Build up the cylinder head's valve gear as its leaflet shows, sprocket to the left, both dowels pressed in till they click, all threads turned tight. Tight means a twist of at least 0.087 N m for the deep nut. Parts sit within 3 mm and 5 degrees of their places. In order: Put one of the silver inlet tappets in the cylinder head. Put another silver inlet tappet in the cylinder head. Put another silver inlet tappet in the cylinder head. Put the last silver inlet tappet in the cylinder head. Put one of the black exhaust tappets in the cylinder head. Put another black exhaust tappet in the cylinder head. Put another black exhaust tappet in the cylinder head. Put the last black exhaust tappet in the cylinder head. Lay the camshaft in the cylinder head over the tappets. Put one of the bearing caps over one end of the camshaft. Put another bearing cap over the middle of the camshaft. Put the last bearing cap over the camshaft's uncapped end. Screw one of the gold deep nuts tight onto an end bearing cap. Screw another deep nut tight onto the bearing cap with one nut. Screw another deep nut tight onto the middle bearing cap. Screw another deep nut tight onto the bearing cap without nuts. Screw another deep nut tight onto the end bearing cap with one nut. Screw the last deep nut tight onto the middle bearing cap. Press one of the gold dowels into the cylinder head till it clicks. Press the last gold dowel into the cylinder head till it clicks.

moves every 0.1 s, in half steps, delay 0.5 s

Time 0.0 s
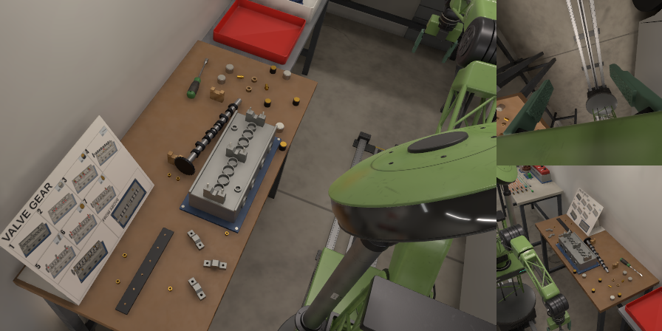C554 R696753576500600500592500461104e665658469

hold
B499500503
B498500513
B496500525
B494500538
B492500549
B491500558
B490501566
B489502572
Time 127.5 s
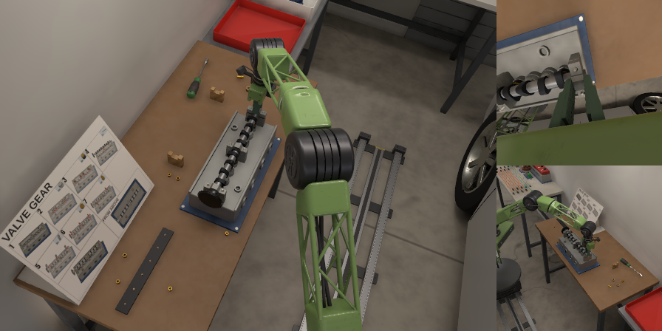C554 R534769503500600500538500593017e554680393

R500498500500500500508
hold
hold
hold
hold
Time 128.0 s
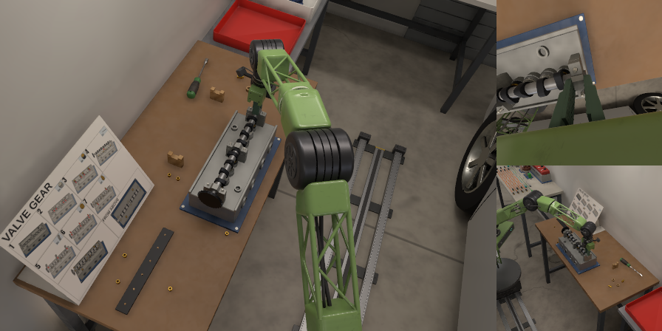C554 R534769503500600500538500593017e554680393

hold
R500496500
R500492500
R500486500
R498482499500500500495
R494478495500498500500
R486478492500494500500
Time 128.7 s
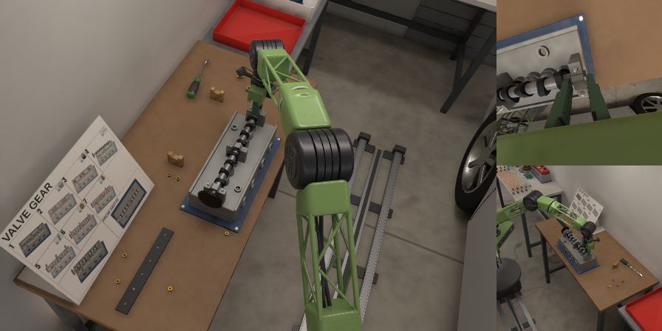C554 R534769503500600500538500593025e554680393

R469486481500484500500
R453496469500476500500
R436500458500468500500
R427502451500462500500
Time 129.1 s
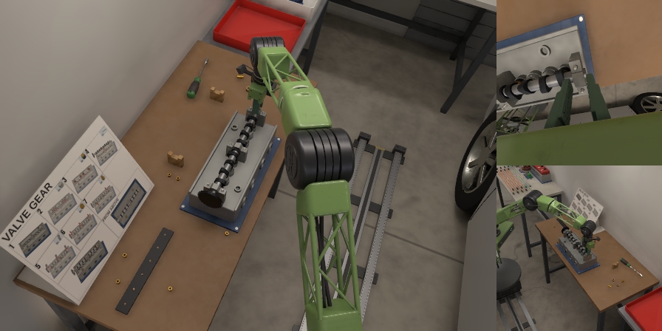C554 R534766503500600500538500593023e554679392

R416512445500458500500
R415524444500458500500
R416534445500458500500
R418540446500458500500
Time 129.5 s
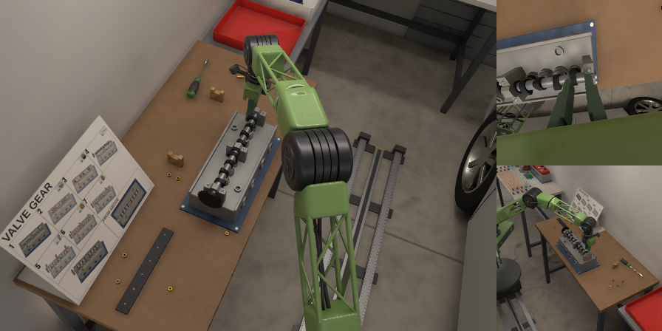C554 R526763498500600500524500597020e549674387

R418542446500458500500
R418542446500458500500
R418542446499460502500
R418544446499460502500
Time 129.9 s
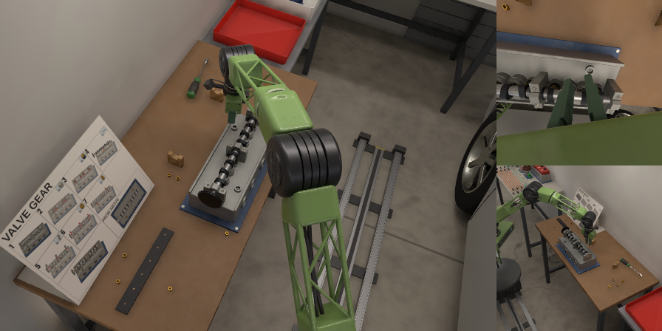C554 R508767486500600500493500600020e539669380

R421542446500460500500
R422542447500460500500
R432542454500464500500
R443542463500470500500
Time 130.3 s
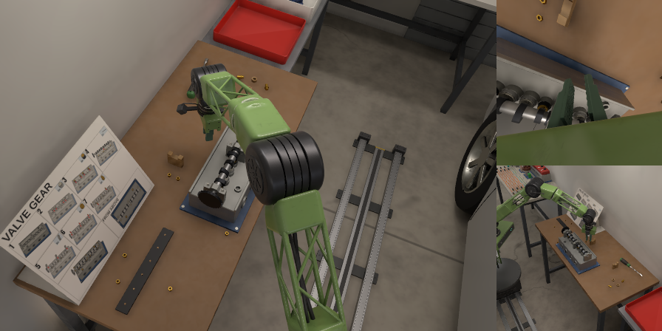C554 R490776474500600500462500593020e528668375

R460536474499480502500
R475530483499488502500
R486520492500494500500
R492510494500496500500
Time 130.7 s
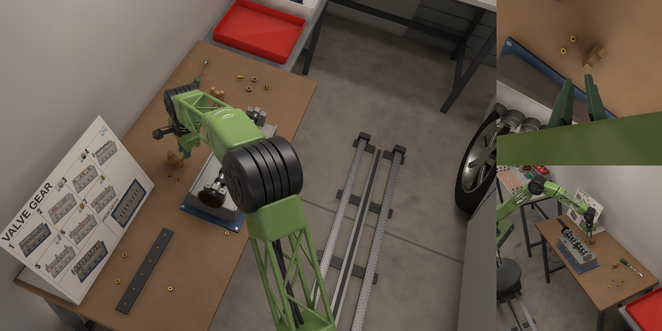C554 R473786463500600500436500577020e518669371

hold
hold
hold
hold
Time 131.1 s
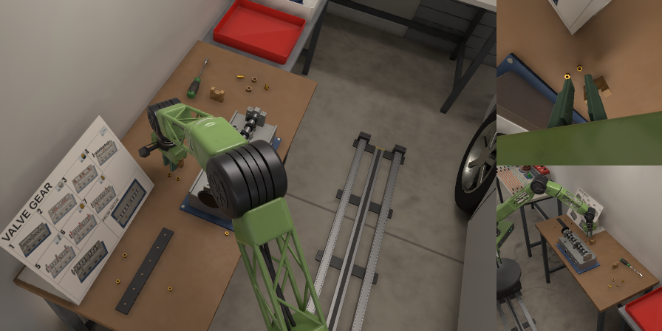C554 R465793458500600500426500568020e513671371

hold
R500504503500508500500
R500510503500514500500
R500520503500518500500
R502526501500518500500
R500530500500512500500
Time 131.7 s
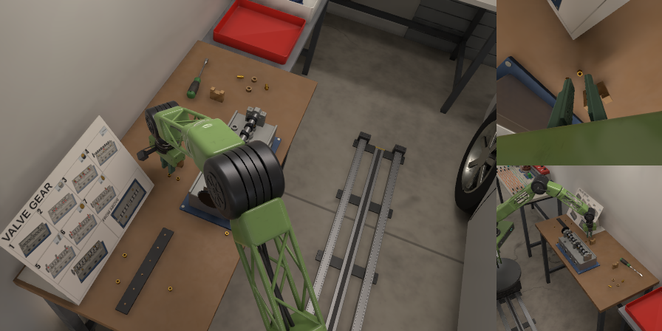C554 R465794457500600500426500567020e513671371

R500530500
R500528500
R500522500500500500480
R500510500
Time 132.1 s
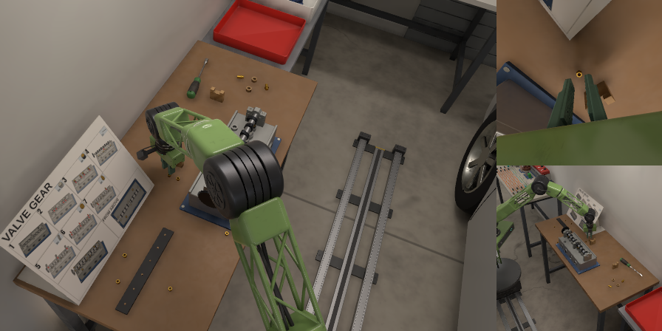C554 R465797458500600500433500574020e513673372

hold
hold
hold
R500496500
